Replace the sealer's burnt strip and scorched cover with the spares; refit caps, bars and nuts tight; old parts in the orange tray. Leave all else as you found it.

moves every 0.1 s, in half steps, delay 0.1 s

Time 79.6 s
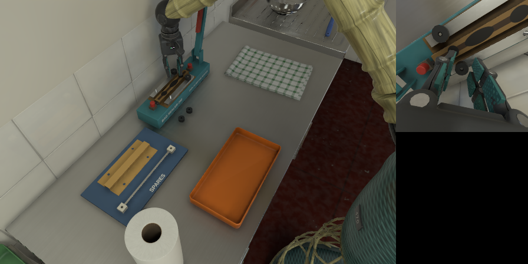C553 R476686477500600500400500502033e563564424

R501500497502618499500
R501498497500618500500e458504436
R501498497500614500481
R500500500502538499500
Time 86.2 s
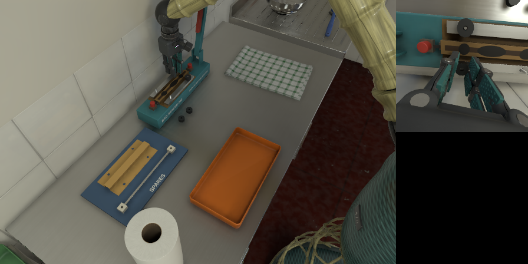C553 R477686477501600500447501415022e574569442

R500498500498384501500
R499498498498384501500
R499498498498384501500e533540560
R499496498497384499500
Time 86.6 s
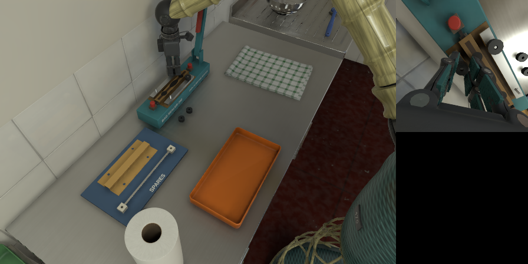C553 R476686477500600501520501402022e580573451

R499496498496384500500
R501494497496386500500
R501496497498390501500e523536540
R501498497500422500500
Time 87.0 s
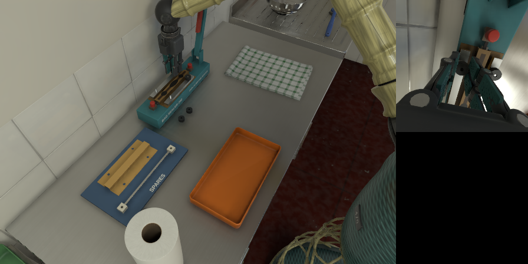C553 R476685477500600500592500461022e587584463

R502500499500468500500
R501498497
hold
hold
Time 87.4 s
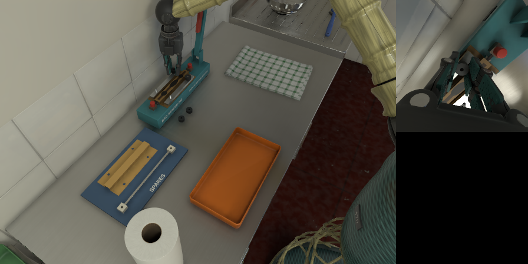C553 R476685477500600500599500485022e588585465

hold
hold
R501498497
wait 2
R501480497500518500500
R503466494500540500500
R516466479500566500500
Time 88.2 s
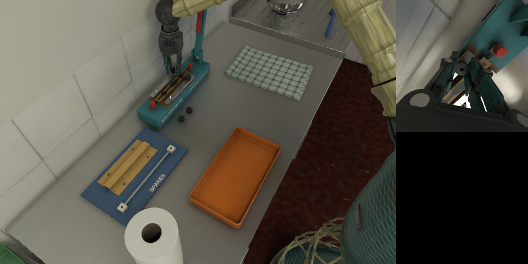C553 R476684477500600500598500479022e588584464

R531476461502584499500e517448469
R546486443502592499500
R558494429500594500500
R563496422500594500500
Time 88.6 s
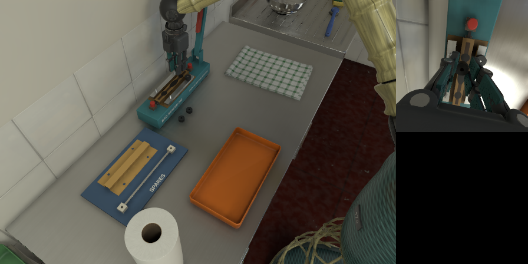C553 R482679469500600500571500430022e591573457

R560500424499592498500
R551514436499594498500
R539530452499594498500e479454431
R522552474499590498500e458478444
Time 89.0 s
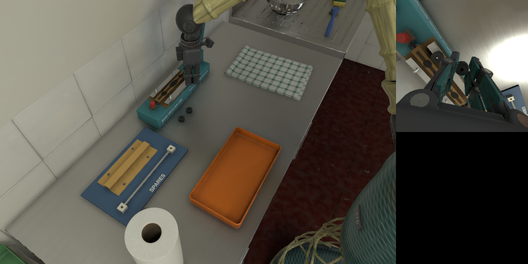C553 R495680454499600500508500400022e594556442

R508570490499584498500e440498452
R501578497500560500500e439514471
R499574498500532500500
R500558500500512500500
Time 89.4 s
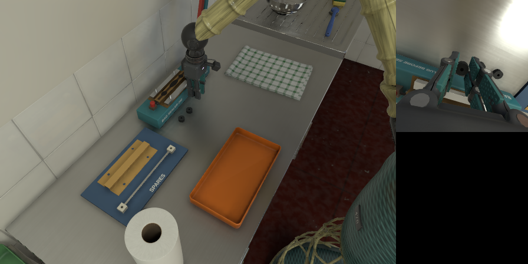C553 R498696451500600500449500414022e581556432

R500540500501504502500
R502520499
R501504497
hold
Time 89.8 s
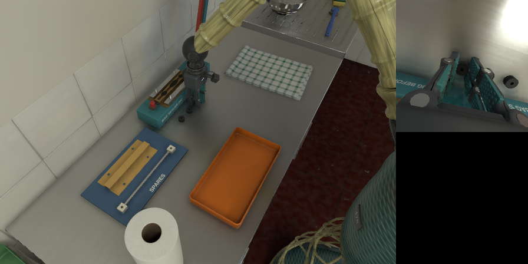C553 R498704451500600500446500416022e578558432

hold
hold
hold
R502498499500500500511
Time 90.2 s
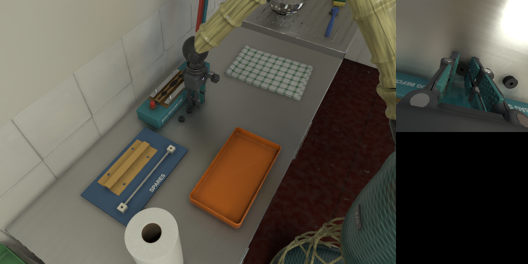C553 R498704451500600500446500416022e577558432

hold
hold
hold
R499490498500502500500
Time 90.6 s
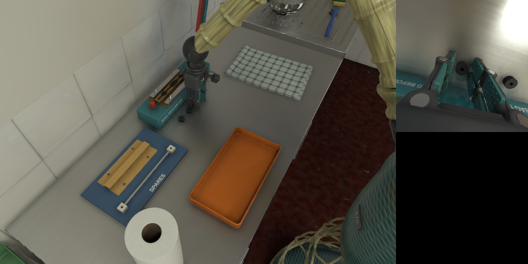C553 R498703451500600500446500416033e578558432

R499472498500508500500
R500454500500530500500
R500444500502562499500
R499442498502590499500e493462428
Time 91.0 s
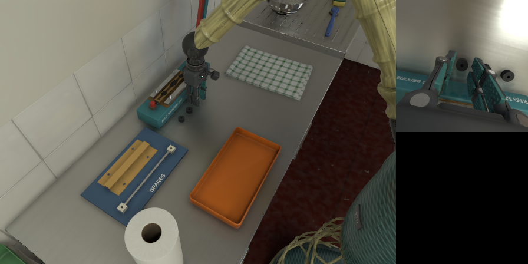C553 R498698451500600500438500422033e579555430

R498440497500604500500
R498444504500608500503
R493448516500608500500
R487462526501604497500
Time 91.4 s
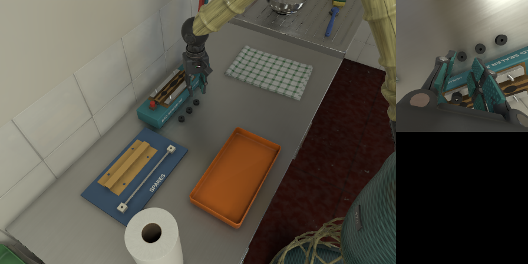C553 R498685451499600500401499484036e577547412

R481478539501604497500e451512443
R477490548502604499500
R477498553501604502500
R481500546501590502500
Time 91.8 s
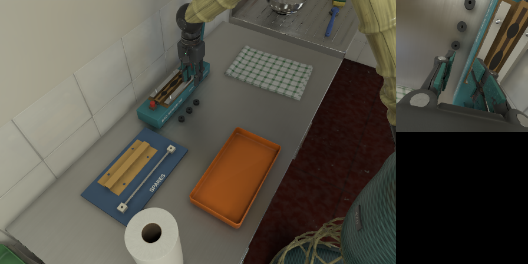C553 R494680459500600500419501559036e567549399

R483500538502568499500
R487500526502542499500
R494500513502518499500
hold
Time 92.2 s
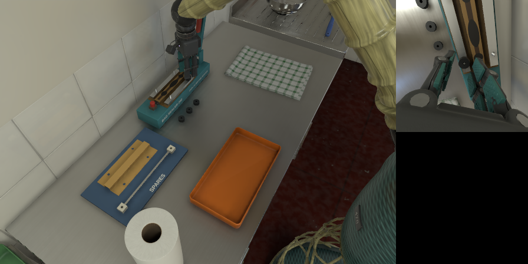C553 R490680467500600500460500592036e557555394

hold
R502498499
hold
hold
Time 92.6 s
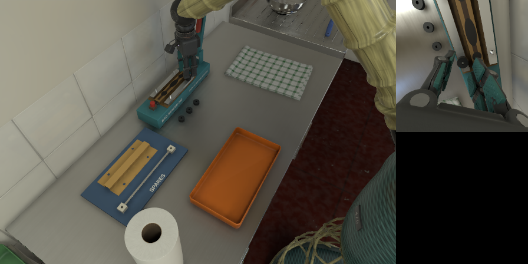C553 R490680468501600500462500592036e557555394

hold
R501500502
hold
R500500500
hold
R501500497
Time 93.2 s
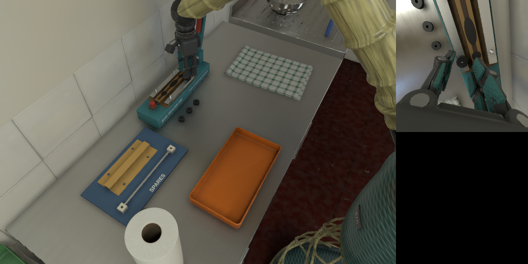C553 R491680468501600500462500592036e557555394

R501512497
R499526498
R499532498
R500530500499500503478
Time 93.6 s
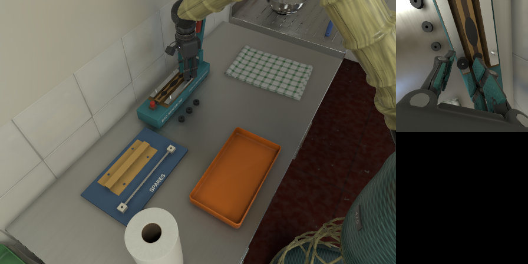C553 R490682468501600500462500592036e556557395

R502516499
R502504499500500500500
hold
R500498496500494500500
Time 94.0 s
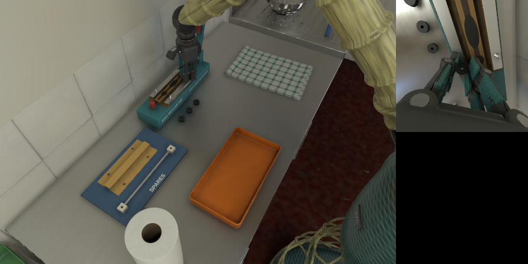C553 R490687468500600500462500592022e555558396

R501500497500454500500
R501500497500412500500e541484559
R501500497498392501500
R501500497498386501500
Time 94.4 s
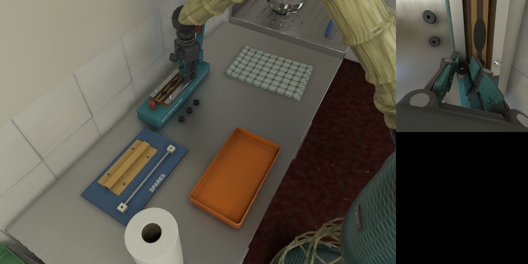C553 R490687468500600501434500575022e559556402

R501498497497386499500
R501498497497386499500
R501498497497388499500
R501498497497388499500e554510584
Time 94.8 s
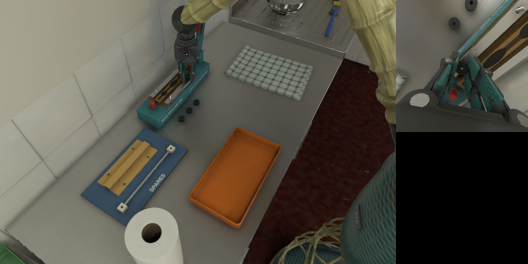C553 R490687468500600501400500491022e572555420

R501498497497388499500
R501498497497388499500
R501498497497388499500
R501498497497390499500
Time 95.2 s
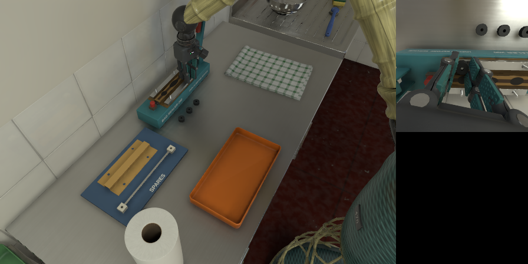C553 R490687468500600501440501420022e582558437

R501498497497390499500e547536577
R501498497497390499500
R501498497497388499500
R501498497497388499500
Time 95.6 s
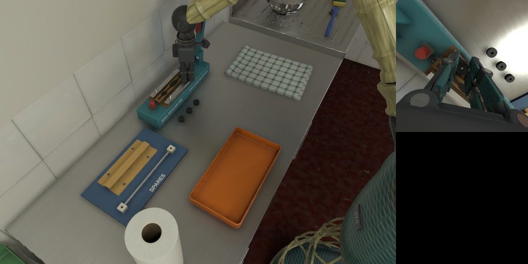C553 R490687468500600501508501400022e589564448

R501498497497390499500e537548564
R502498499497390499500
R502498499496390500500
R502498499497398499500
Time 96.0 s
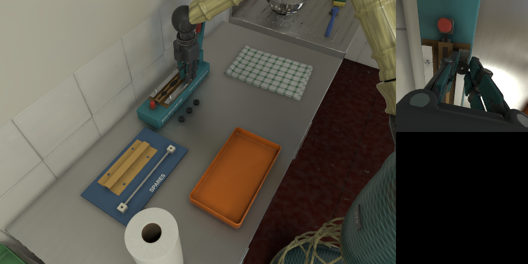C553 R490687468500600501580501440022e596573460

R502498499497436499500
R502498499497476499500
hold
hold
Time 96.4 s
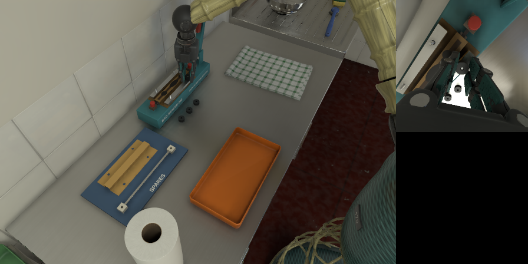C553 R490686468499600500599501486022e599578466

R502500499500550500511e491484484
R501500497500598500500
R501498497501616497500e472456452
R500498496501618497500
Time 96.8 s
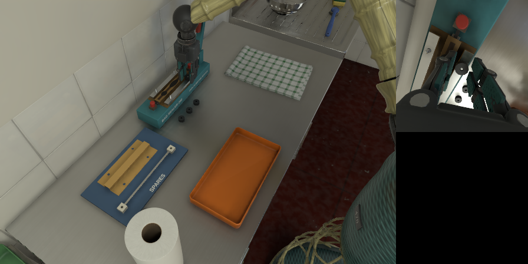C553 R491687468499600500582500443033e596573460

R499498498500620500500
R500498500500620500500e465456440
R502498499502618499500
R499498498502618499500
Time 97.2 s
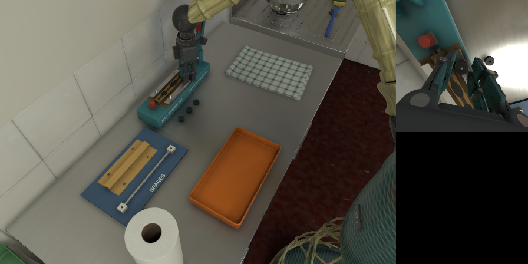C553 R490687468500600499518499402033e590565450

R499498498502618499500e458468432
R501498497502618499500
R502500499500618500500
R500500500500618500500
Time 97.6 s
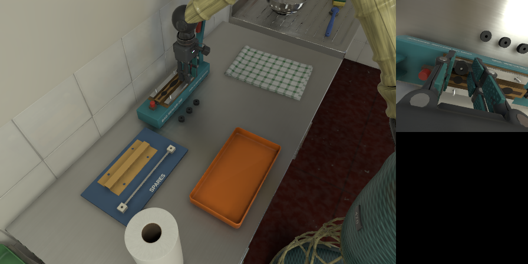C553 R491686468500600500427500432033e578557431

R499500498502618499500
R499498498502618499500e448492424
R499498498502618499500
R502500499500620500500
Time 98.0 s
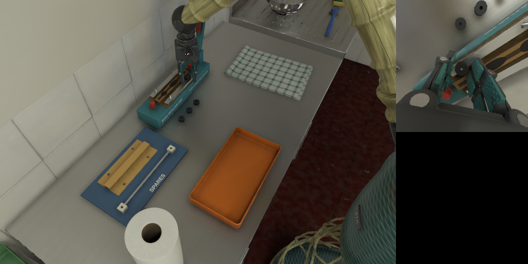C553 R490686468500600500401500515033e567555414

R502500499500618500500
R500498500502608499482
R499498498502528499500
R499500498500438500500e531490545
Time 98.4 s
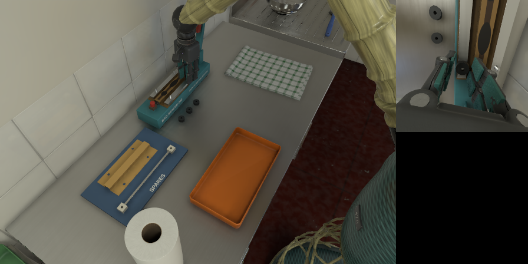C553 R491686468500600500438500578032e559556402

R504500500498390501500
R502500499498378501500
R501500497500376500500
R501500497498378501500
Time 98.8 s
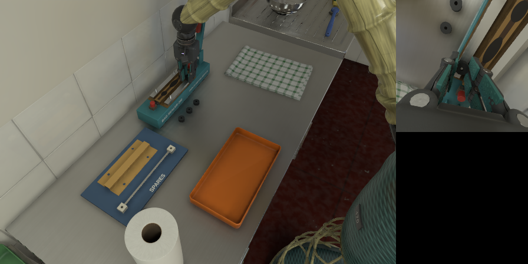C553 R490686468500600500404500526021e567554413

R501500497497378499500e559512589
R501498497497376499500
R501498497497378499500
R501498497497378499500
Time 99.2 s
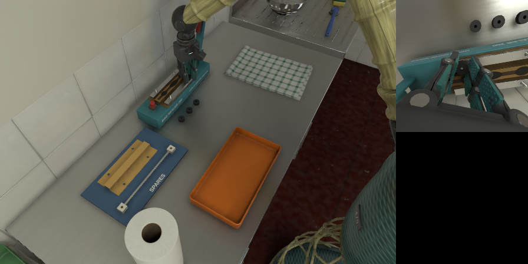C553 R490686468500600501426501432021e580557434

R501500497497378499500e552536585
R501500497497378499500
R501500497496378500500
R501500497496380500500
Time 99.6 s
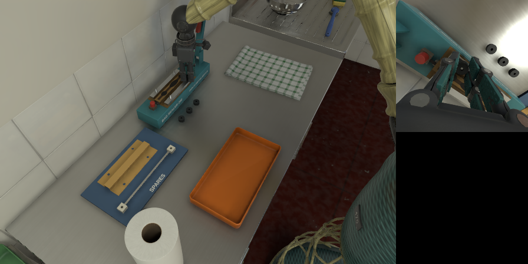C553 R490686468501600501496501400021e588563446

R501500497496378500500e544552572
R501500497496380500500
R501500497496382500500
R501500497498386501500e529552553
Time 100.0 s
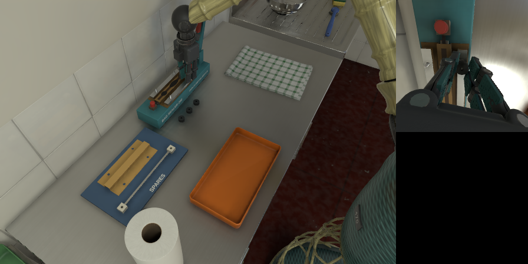C553 R490686468500600501576500434021e595572459

R501500497498422501500
R501500497498468501500
hold
hold
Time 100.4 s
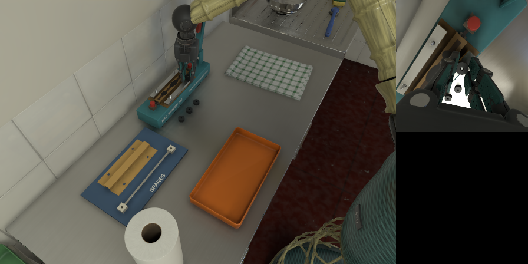C553 R490686468500600500599500485021e599579466

R501498497500500500500
hold
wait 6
R501498497500546500512
R501500497500594500500
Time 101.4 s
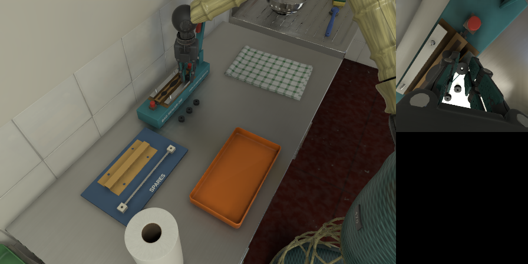C553 R490686468500600500599500485021e599579466

R501498497500614500500e477458456
R499498498500618500500
R500498500502620499500
R500498500502620499500e466456441
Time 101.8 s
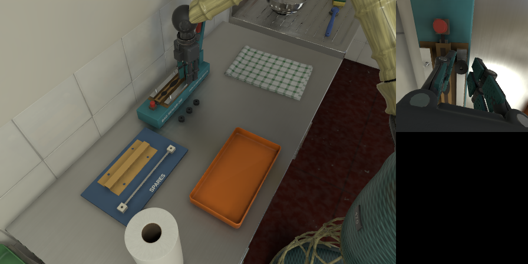C553 R490687468500600499559500419033e594570457

R499498498503620501500
R501498497502618499500
R501498497500618500500
R499498498500618500500e457472430
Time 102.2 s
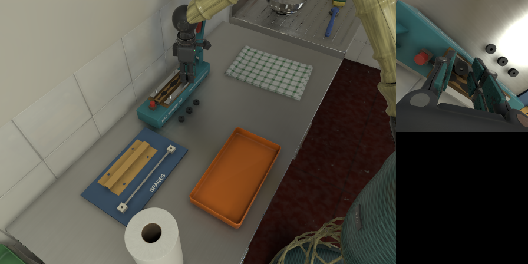C553 R491686468500600500474500403033e586561443

R500498500502618499500
R500500500502618499500
R499500498502620499500e451486424
R501498497500620500500
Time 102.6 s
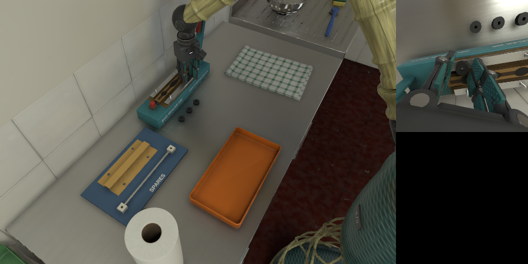C553 R490686468500600500408500460033e576556427

R502498499500618500500
R500500500502618499500
R499500498502618499500
R499498498502606499481
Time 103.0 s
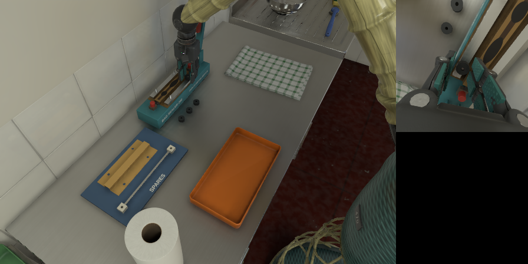C553 R491686468500600500412500547033e565555410

R502500499500530500500
R500500500500436500500e532490546
R502500499498390501500
R502500499498378501500
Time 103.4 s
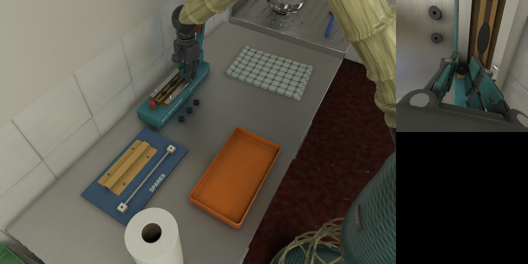C553 R490686468500600501418500557022e564555410

R502500499498378501500
R499500498498380501500
R499500498497380499500e556514588
R499500498497380499500
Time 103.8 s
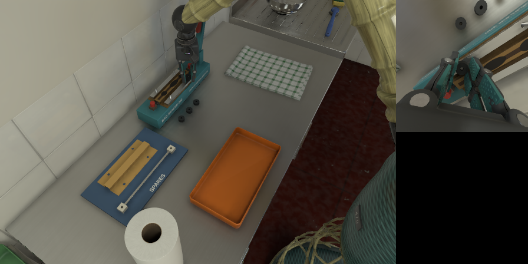C553 R490686468500600501402500481022e573555422

R499500498498380501500
R499500498498380501500
R499500498498380501500e551536584
R499500498496380500500
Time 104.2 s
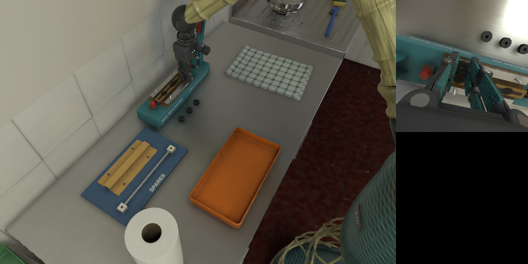C553 R491686468500600501454501411022e583559438

R499500498496382500500
R501500497497382502500
R501500497498380501500e539550567
R501500497497382499500
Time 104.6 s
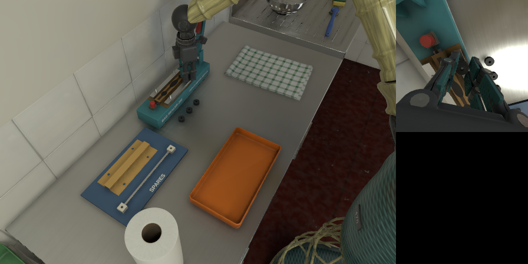C553 R490686468500600501540501409022e592567454

R501500497497384499504
R501500497498388501500e527550549
R501500497498424501500
R501500497498470501500
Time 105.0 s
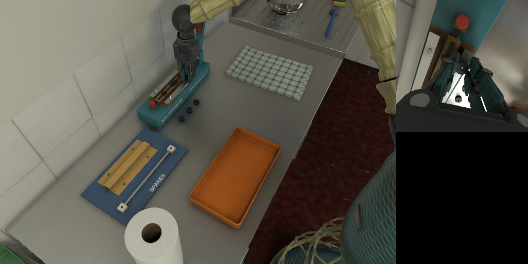C553 R490686468500600501598500479021e599579466

hold
hold
hold
hold
R502500499500548500512
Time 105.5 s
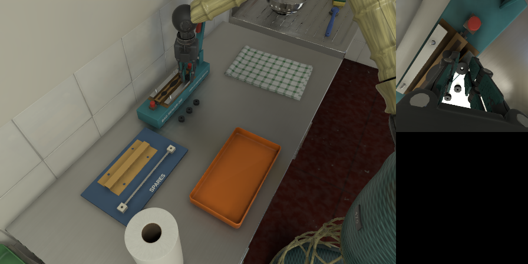C553 R490686468500600500599500485021e600579467

R501500497500594500500
R501498497500614500500e478458458
R501498497500618500500
R500498500500620500500
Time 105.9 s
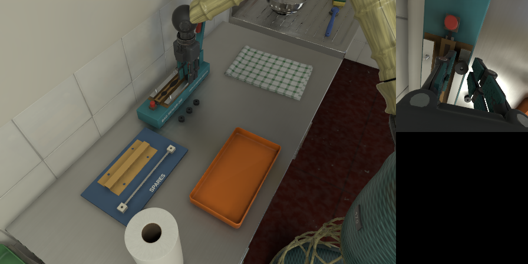C553 R490686468500600500576500435034e596573460

R499498498502620499500e465456440
R498498497502618499500
R499498498500618500500
R500498500500620500500
